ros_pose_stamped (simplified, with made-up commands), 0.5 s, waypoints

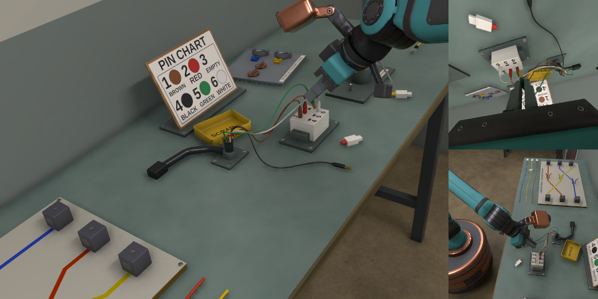R 685 -291 123, 65 -3 -76, 9 100 3, 7. Camera 318 500 589, 50 -66 -56, -83 -55 -10
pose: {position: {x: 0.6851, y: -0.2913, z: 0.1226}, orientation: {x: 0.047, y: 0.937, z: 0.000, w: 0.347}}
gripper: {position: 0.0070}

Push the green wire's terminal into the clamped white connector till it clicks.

pose: {position: {x: 0.6883, y: -0.3222, z: 0.1045}, orientation: {x: 0.002, y: 0.859, z: 0.017, w: 0.511}}
gripper: {position: 0.0000}
